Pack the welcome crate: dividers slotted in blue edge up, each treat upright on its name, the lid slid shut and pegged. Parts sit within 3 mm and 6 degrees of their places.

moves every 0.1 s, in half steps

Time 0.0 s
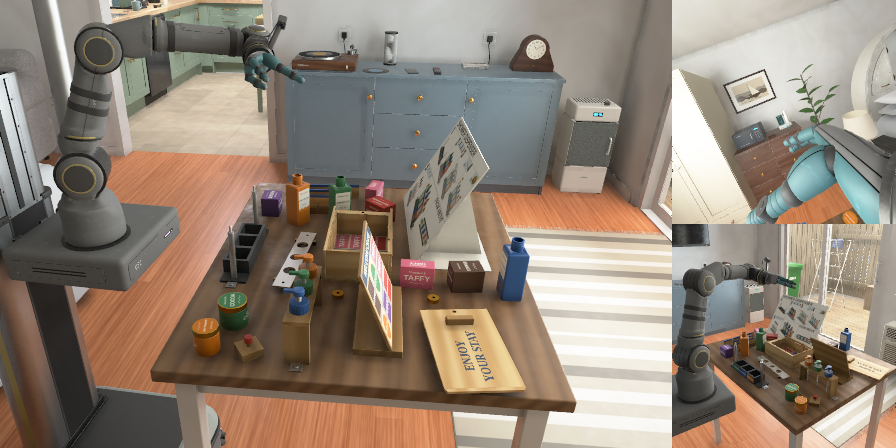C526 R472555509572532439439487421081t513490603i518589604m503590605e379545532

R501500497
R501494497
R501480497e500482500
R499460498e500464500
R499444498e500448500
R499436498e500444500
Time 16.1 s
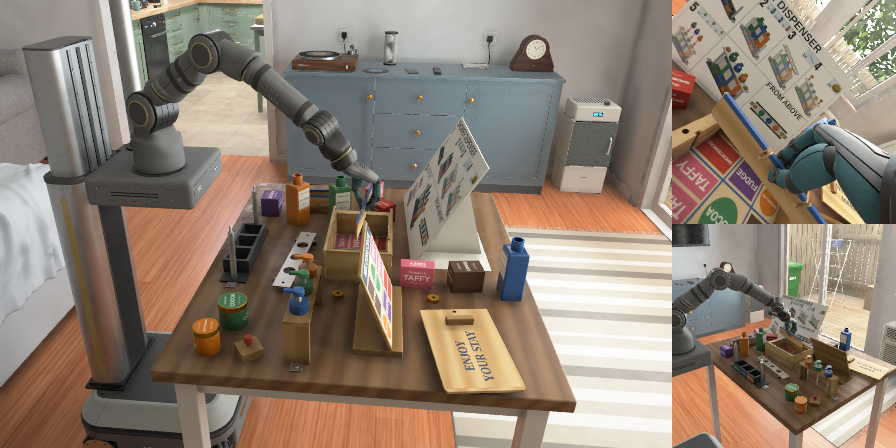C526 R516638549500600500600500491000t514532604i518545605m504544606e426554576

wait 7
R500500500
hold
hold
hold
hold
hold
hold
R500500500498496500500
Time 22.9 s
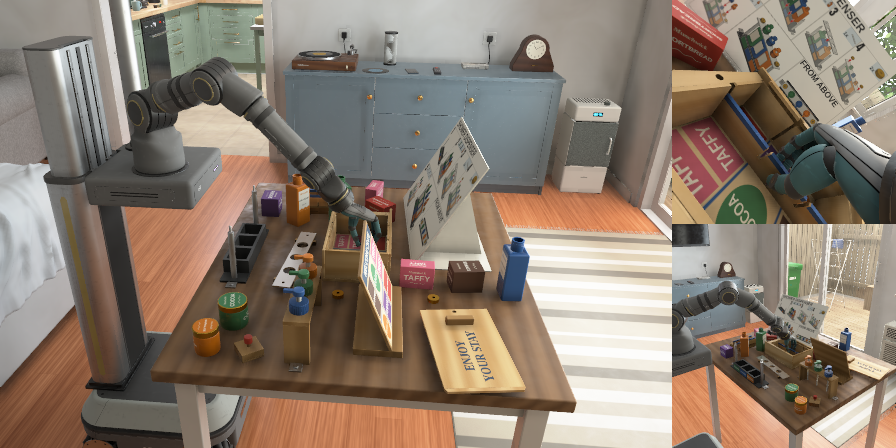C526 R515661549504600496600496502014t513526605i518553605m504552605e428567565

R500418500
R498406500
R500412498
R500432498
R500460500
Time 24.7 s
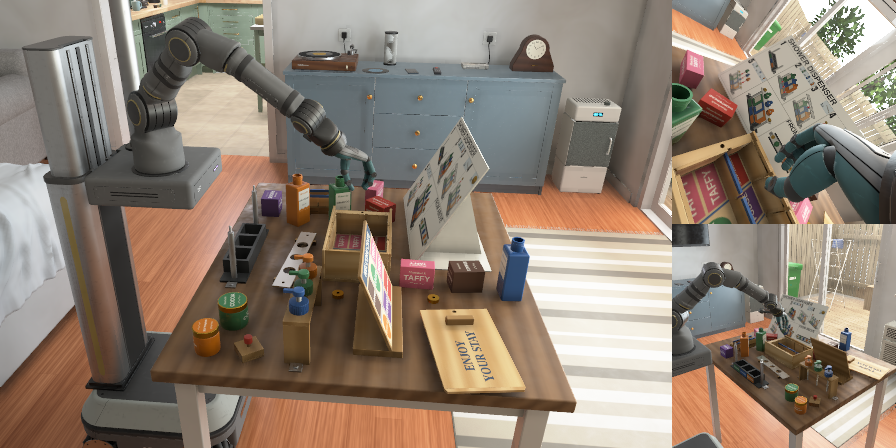C526 R510628563512599496595490531020t512523604i518556605m503555605e414547570

R458492626490428492500
R457498626491428498500e491488506
R459500626491428506500e507492521
R463500623494430516500
R465500622495430522500
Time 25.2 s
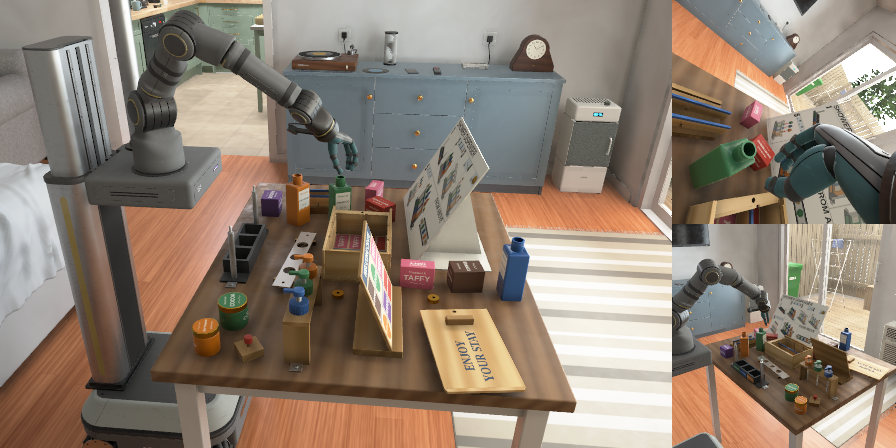C526 R502627589514599496568493573020t512523604i518556605m503555605e412544572

R465500616499434529500
R468500609502436532500
R469508605505440536500
R470520602505440538500
R471542598509444537500
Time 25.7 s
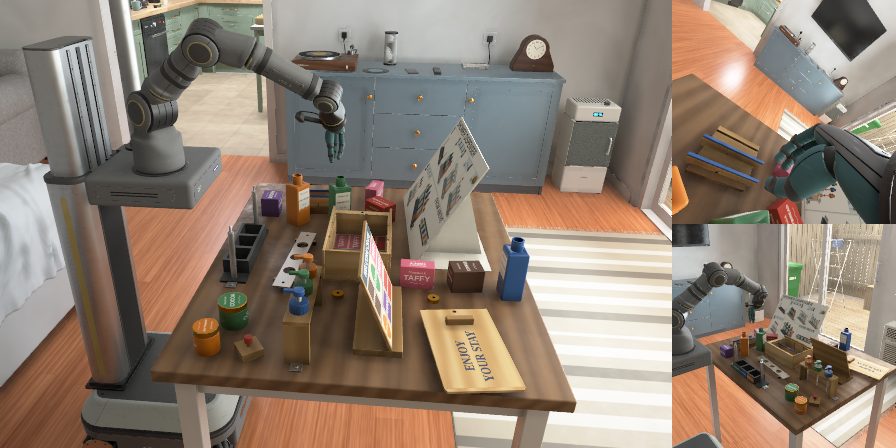C526 R495628612493600499529503596020t512523604i518556605m503555605e423550578

R475566589511450534500
R480592567509462527500
R487608547507474519500
R492604525505484511500
R495586512
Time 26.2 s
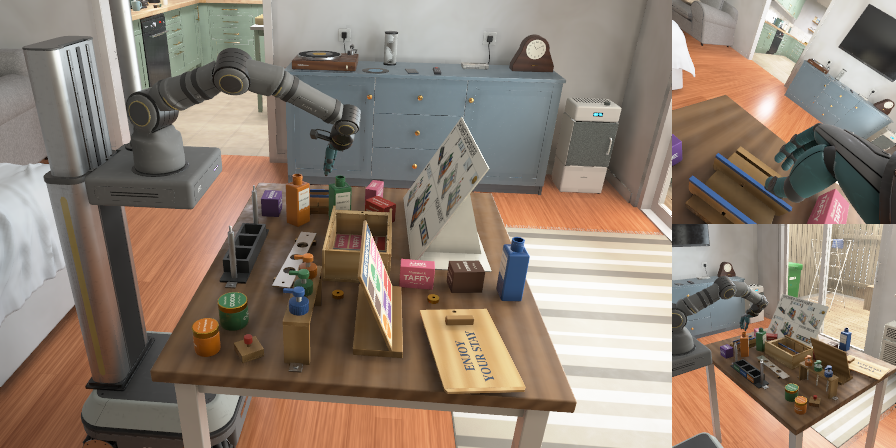C526 R491646626475597500502500600020t512523604i518556605m503555605e437567583

R497554505
hold
R500508500
hold
hold
hold
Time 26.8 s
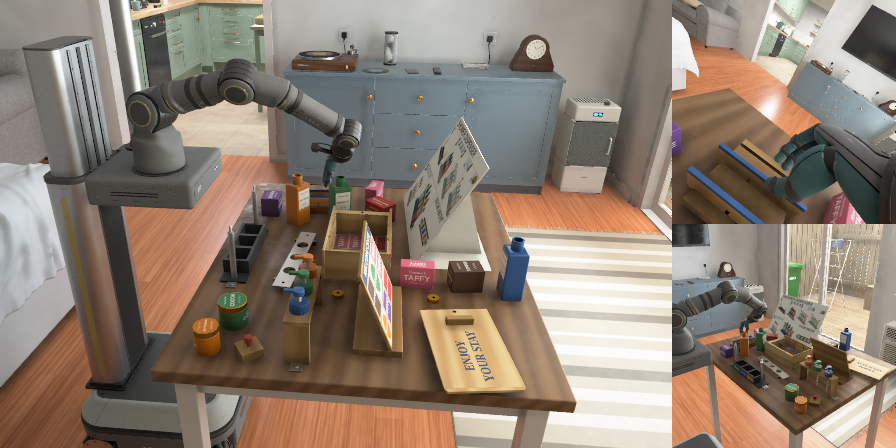C526 R491653627474597501501500600020t512523604i518556605m503555605e439572583

hold
R501516496
R501534496
R501550496
R501552498
R502538500
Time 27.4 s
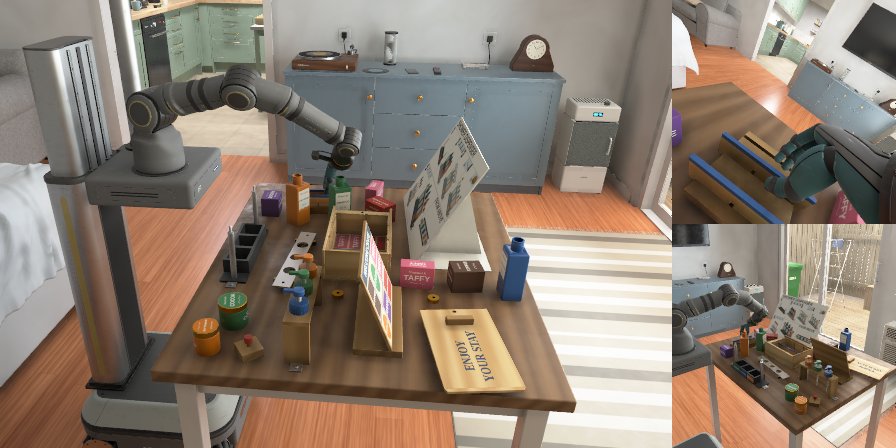C526 R491659626474597501501500600020t512523604i518556605m503555605e440576583

R500520500
hold
hold
hold
Rt500503500i500498500m500497500
Rt500505500i500495500m500495500
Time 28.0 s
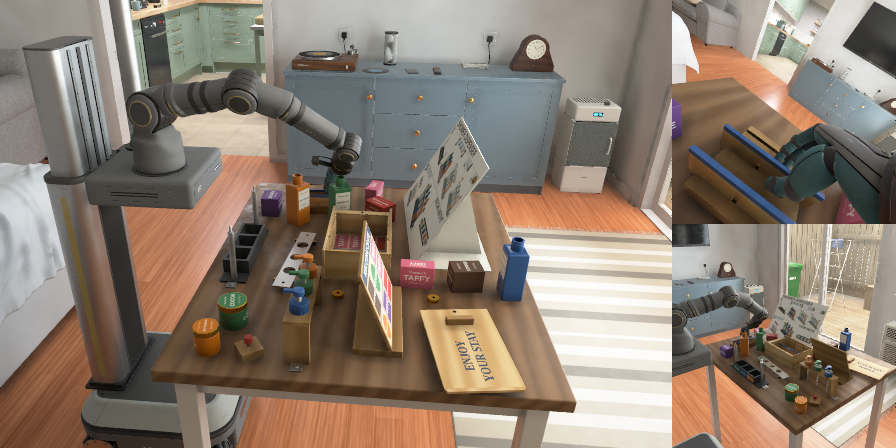C526 R491662626474597501501500600017t513524605i518555605m503554605e440578583

Rt500505500m500495500
Rt500505500i500495500m500495500
Rt500505500i500495500m500495500
Rt500505500i500495500m500495500
Rt500505500i500495500m500495500
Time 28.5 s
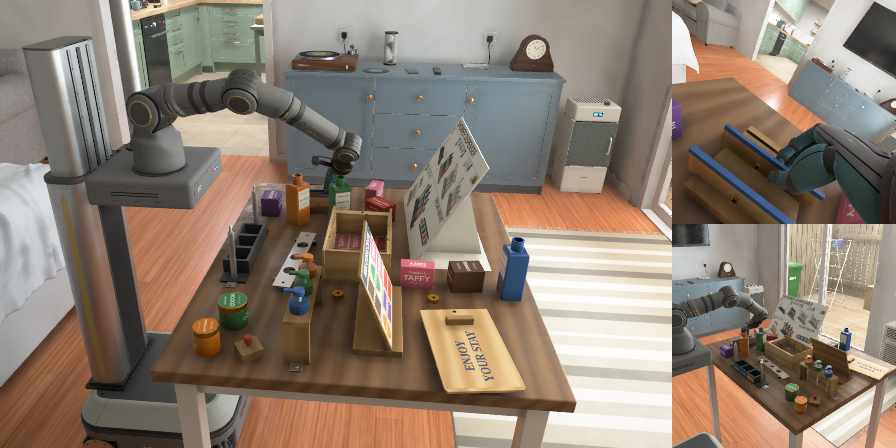C526 R491662626474597501501500600003t513531605i518547605m503547606e440578583

Rt500505500i500495500m500495500
Rt500503499i500499499m500499499
Rt501507497i499497498m500498498
Rt501511495i499495497m501497497
Rt501510496
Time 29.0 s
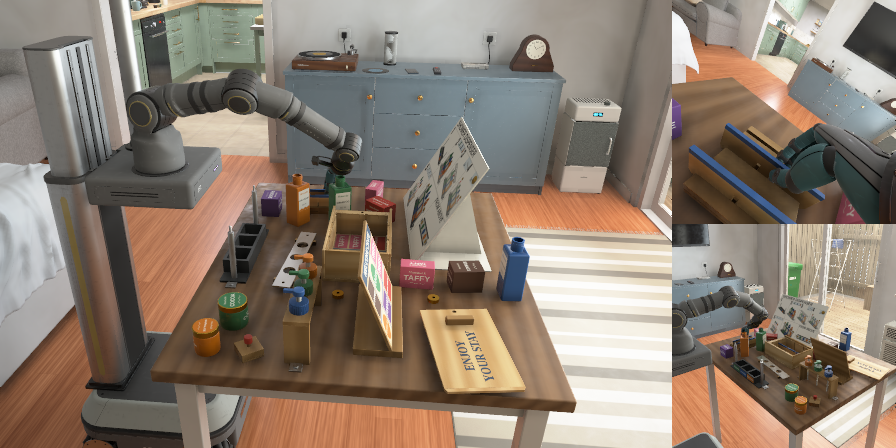C526 R491662626474597501501500600000t513533604i518546605m503546605e440578583

Ri500494498
Rm500496499
hold
Rt502509497i499494498
Rm500496498
hold
Rt501509497
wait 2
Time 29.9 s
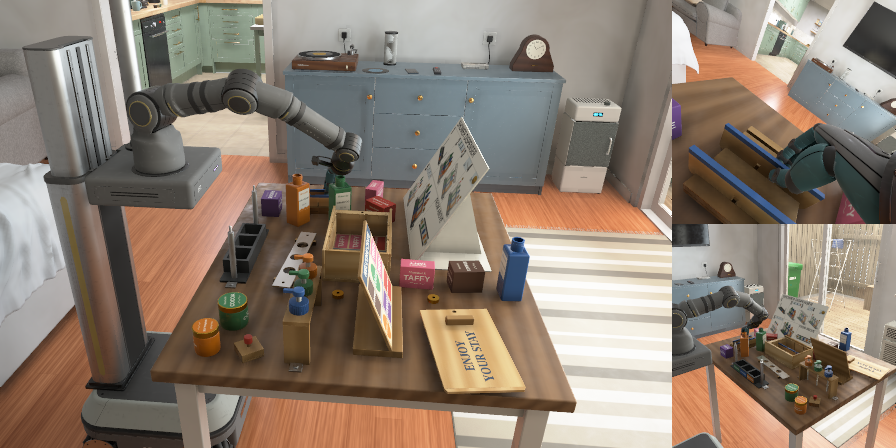C526 R491662626474597501501500600000t513533604i518545605m503546605e440578583

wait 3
R500474498
R500450498
R500420500
R500402500
R500382500500502500500
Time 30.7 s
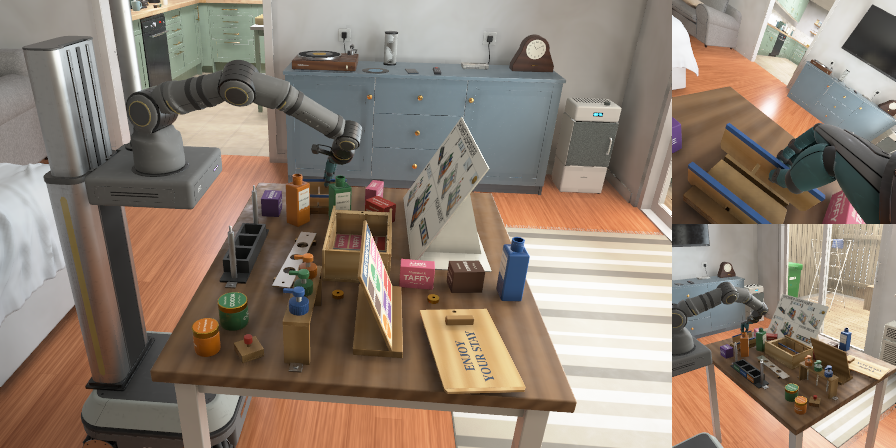C526 R491652626474597501501500600000t513533604i518546605m503545605e438571583

R501368496498504500500
R502358483495516497500
R505358470493528496500
R507380453490546492500
R508408442487558491500
